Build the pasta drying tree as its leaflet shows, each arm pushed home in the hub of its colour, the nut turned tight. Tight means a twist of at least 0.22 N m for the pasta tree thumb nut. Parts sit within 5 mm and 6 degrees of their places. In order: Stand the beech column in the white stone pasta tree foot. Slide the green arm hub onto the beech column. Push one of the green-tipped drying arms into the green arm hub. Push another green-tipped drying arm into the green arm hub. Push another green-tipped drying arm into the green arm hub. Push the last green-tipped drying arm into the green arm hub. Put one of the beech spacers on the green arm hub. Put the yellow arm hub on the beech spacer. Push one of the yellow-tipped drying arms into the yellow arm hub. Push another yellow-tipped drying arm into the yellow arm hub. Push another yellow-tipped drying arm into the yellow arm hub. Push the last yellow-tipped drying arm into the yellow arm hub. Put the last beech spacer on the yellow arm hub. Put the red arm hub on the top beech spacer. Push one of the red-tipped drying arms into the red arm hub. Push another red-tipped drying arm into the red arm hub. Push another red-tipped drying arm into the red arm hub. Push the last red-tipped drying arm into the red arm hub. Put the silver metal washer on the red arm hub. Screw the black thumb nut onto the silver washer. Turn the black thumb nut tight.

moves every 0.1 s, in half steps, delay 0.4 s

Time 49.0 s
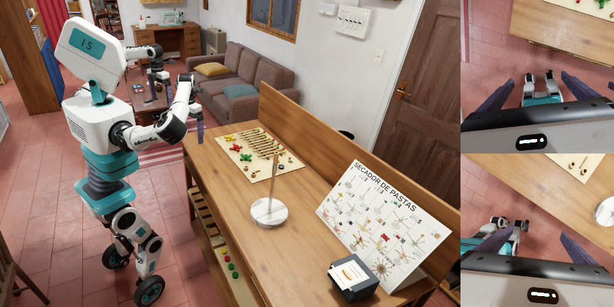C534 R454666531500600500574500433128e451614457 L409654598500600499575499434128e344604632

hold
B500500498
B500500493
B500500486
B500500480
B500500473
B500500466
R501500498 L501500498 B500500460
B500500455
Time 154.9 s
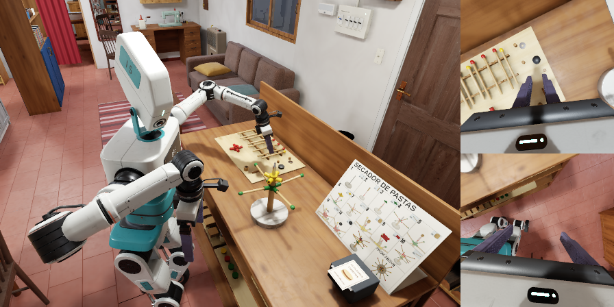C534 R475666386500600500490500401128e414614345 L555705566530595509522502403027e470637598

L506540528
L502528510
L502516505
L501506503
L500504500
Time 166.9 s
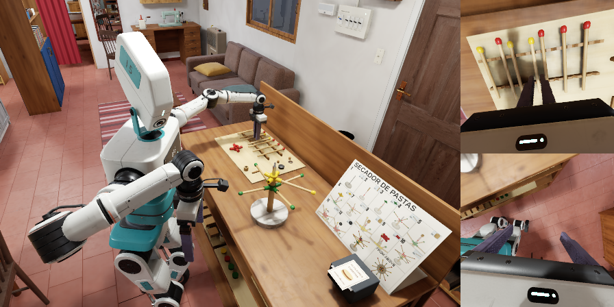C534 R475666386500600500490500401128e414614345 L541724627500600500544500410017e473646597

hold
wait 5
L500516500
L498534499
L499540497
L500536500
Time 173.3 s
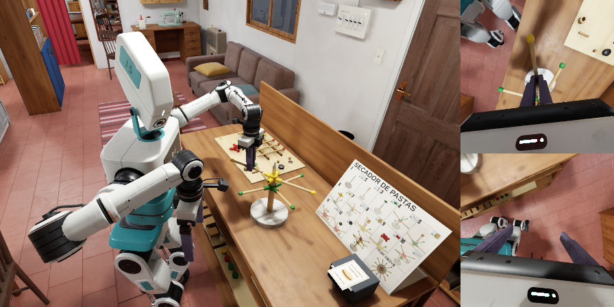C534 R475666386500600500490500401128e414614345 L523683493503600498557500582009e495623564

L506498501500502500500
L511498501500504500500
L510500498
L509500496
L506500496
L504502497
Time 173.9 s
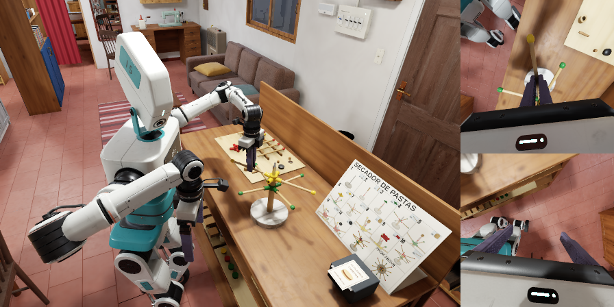C534 R475666386500600500490500401128e414614345 L524683493503600498558500582009e495623564

L503504499
L503506499
L501506498
L501504498503502504500
L503496499508502511500
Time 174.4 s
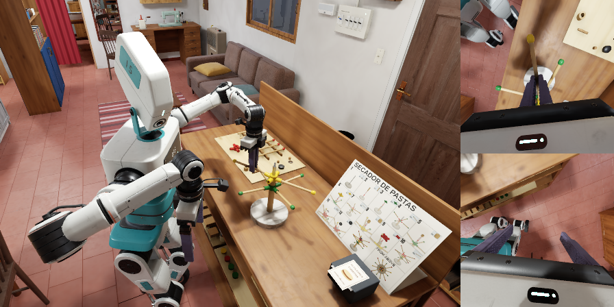C534 R475666386500600500490500401128e414614345 L526683492503600498558500581009e496624563

L505490498513500518500
L510490494513498518500e514490445
L512492490512500513500
L512496490507500508500
L512500490
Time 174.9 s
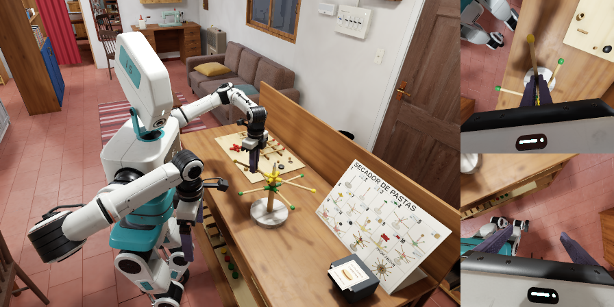C534 R475666386500600500490500401128e414614345 L526683492498600501559500581009e498624557

L510502494
L507502495
L504500496
L504500497
hold
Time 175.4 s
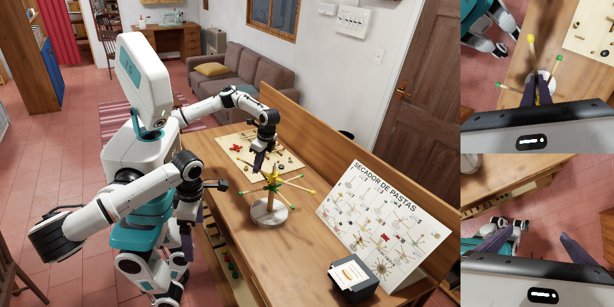C534 R475666386500600500490500401128e414614345 L530682489488599508558500581009e500623548

L504500497499500497500
hold
hold
L504500497498500499517
hold
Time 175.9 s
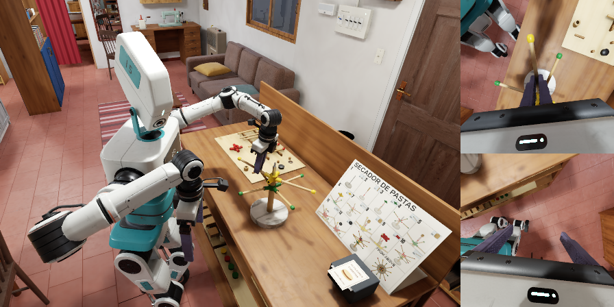C534 R475666386500600500490500401128e414614345 L530682489488599509558500581009e500623547

hold
hold
hold
hold
hold
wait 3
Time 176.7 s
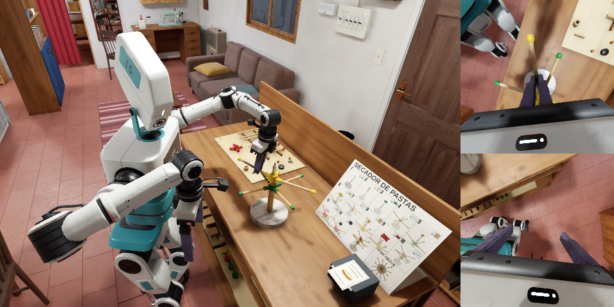C534 R475666386500600500490500401128e414614345 L530682489489599508559500581019e500623547

L502486501
L504462502
L504456513500488500500
L503476535500468500500e489486526
L504498558500450500500e485494553
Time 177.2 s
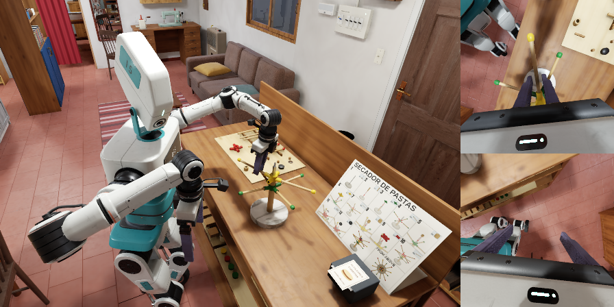C534 R475666386500600500490500401128e414614345 L531680489489599508558500581026e500623547

L504514576499440502500e482506572
L503522584499434502500e478512580
L502524586500432500500e474514579
L504522585502430501500e467514575
L504522585502430501500e465514570
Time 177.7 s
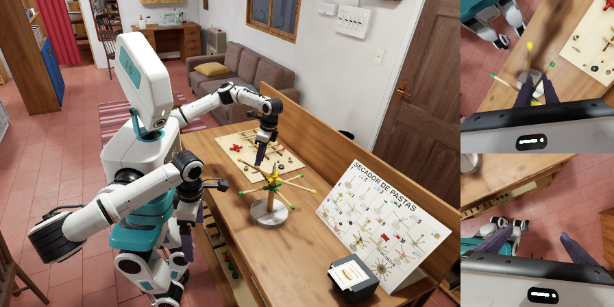C534 R475666386500600500490500401128e414614345 L532677503486599503521500598026e496621558

L505524583500432500500e461518568
L505524583500432500500e459518564
L506524586500432500497e457520559
L507524584500432500500e454520555
L505526583500432500500e454522551
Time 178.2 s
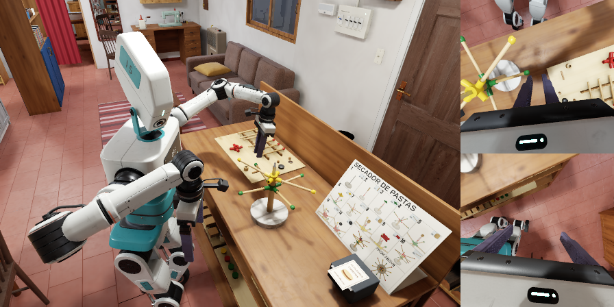C534 R475666386500600500490500401128e414614345 L533683524487599494461500592026e487625579

L506524586500432500500e454522546
L506524586500432500500e458522539
L507526584500432500500
L507526584500432500500
L508526587502432501500
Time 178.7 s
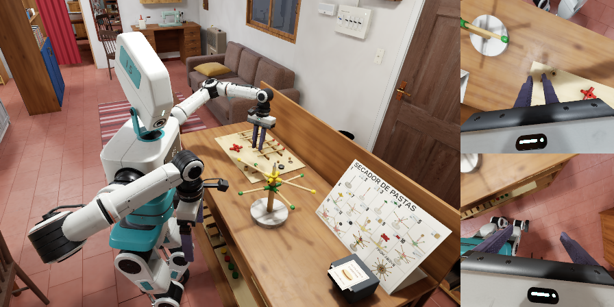C534 R475666386500600500490500401128e414614345 L534690548493599486412501548023e474631594

L508526587500432500500
L508524587500432500500
L507524589500432500497
L507526589501432498500e468512515
L507526589501432498500
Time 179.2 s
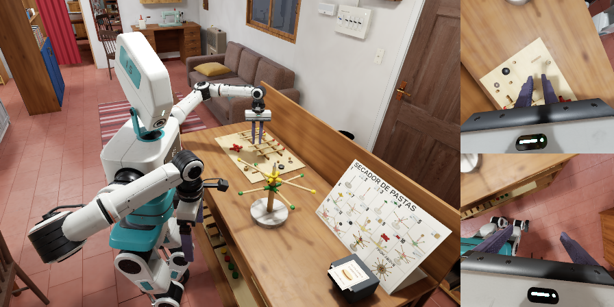C534 R475666386500600500490500401128e414614345 L536697572503599484401500483023e462638603

L508524587500432500500
L507526589500432500500
L507524589501432498500
L506524590503432499500
L506524590503432499500
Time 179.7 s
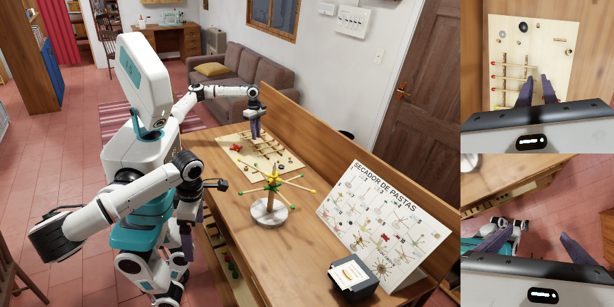C534 R475666386500600500490500401128e414614345 L538705600513599489438499421020e455643606

L506526590501432498500
L504526589501432498500
L504526585501432498497e527492491
L505528579501434498497
L504530563503450499500
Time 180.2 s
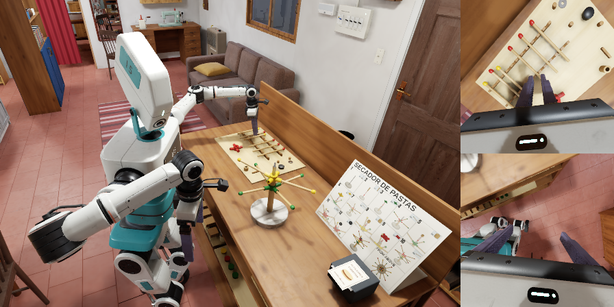C534 R475666386500600500490500401128e414614345 L539712623517599499494500400020e454645607

L502536537502474501500
L501530516
L501520507501498498500
L502510505501498498500
L499506502
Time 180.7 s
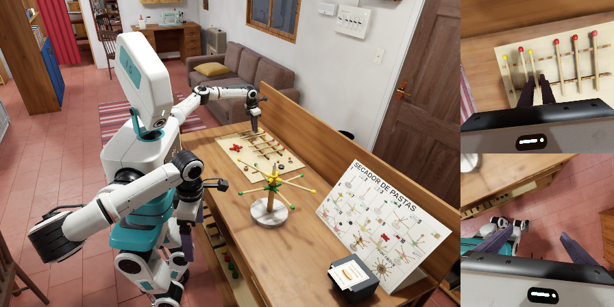C534 R475666386500600500490500401128e414614345 L540720641515599507543500410017e462645603

hold
hold
hold
hold
hold
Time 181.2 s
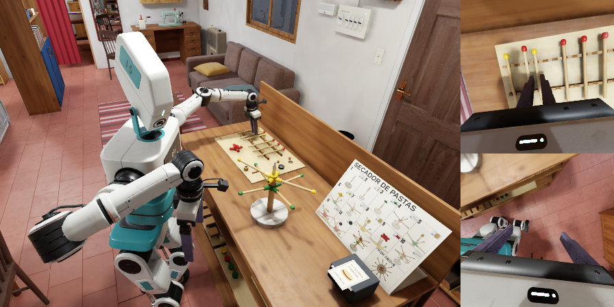C534 R475666386500600500490500401128e414614345 L540723642516598508544500410017e463646603

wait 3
L503518499
L505536498
L505542498
L503538499
L499522502
hold
hold
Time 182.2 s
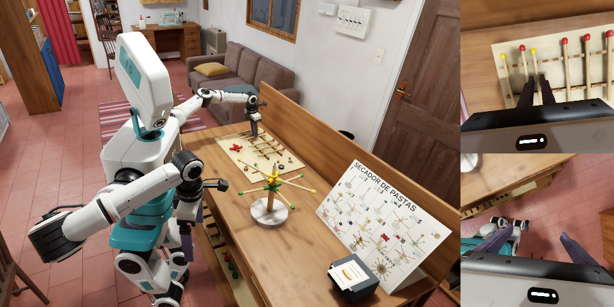C534 R475666386500600500490500401128e414614345 L540731642515599508544500410017e465648602

L501500498500500500483
L500500500
hold
hold
hold
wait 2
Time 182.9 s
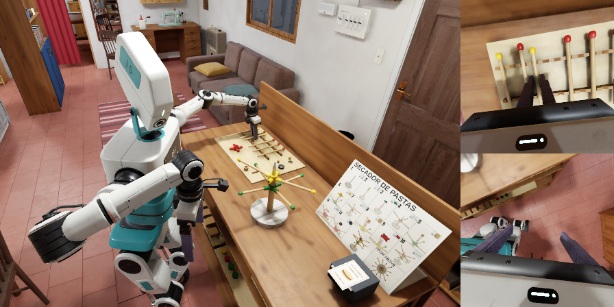C534 R475666386500600500490500401128e414614345 L540732642516598508544500410009e465649602

hold
L500472496
L502446487
L508444457500496500500
L515454420499492502500e484476505
L519458400499490502500e492478503
L521458387496488503500e502480496
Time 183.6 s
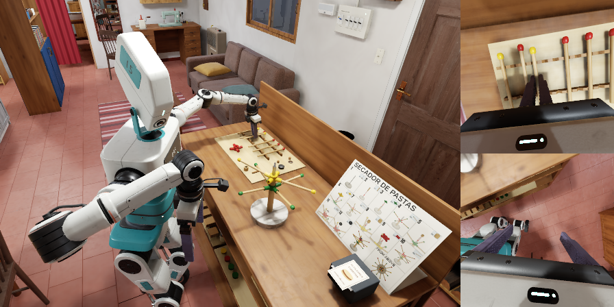C534 R475666386500600500490500401128e414614345 L541725640516598508545500411009e463647603

L520460385496488503500e513480491
L520460385499488502500e521474486
L520460385499488502500
L520460385496488503500
L520462385496488503500
